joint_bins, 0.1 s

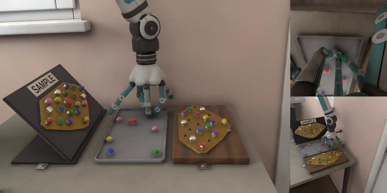R joints -32 63 89 0 28 86, 537 296 762, 0 0 -100, 59 -81 0, 13, tips 0 -14 147, 111 -36 131, 9 12 147, -9 12 147, -112 -37 130. Torso joints 758. Base. Camera 598 -587 1100, -8 95 -31, 100 6 -5

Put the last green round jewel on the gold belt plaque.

131 124 128 127 132 122 0 128 128 128 127 128 129 128 128 128 128 128 128 129 128 129 128 128 128 128
